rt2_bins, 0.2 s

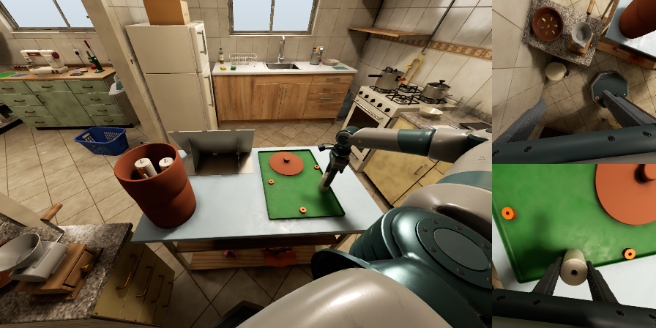R 386 -671 65, 0 1 -100, 65 -76 -1, 52. L 366 482 501, 0 0 -100, 0 -100 0, 128. Base. Head -31 43. Camera 124 -43 688, 63 -37 -68, -51 -86 0

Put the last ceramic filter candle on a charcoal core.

0 128 129 136 128 128 127 172 128 128 128 128 128 128 0 128 128 128 128 128
